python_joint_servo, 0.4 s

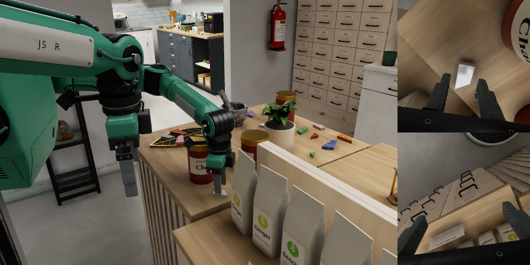R joints -13 126 24 132 122 -73 49, 393 -312 289, 0 0 -100, 0 100 0, 110. L joints 81 10 -95 78 -98 82 -140, 617 -36 40, 1 0 -100, 49 87 1, 39. Torso joints 705. Base. Camera 450 -820 581, 13 90 -41, 99 -16 -5
right.servo_j([-0.221, 2.202, 0.421, 2.305, 2.133, -1.271, 0.852])
right.gripper.move(0.110)
left.servo_j([1.419, 0.176, -1.653, 1.368, -1.706, 1.432, -2.451])
left.gripper.move(0.039)
torso.move(0.705)
base.move(0.000, 0.000, 0.000)

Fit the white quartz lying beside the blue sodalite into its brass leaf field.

left.servo_j([1.419, 0.182, -1.653, 1.373, -1.706, 1.432, -2.452])
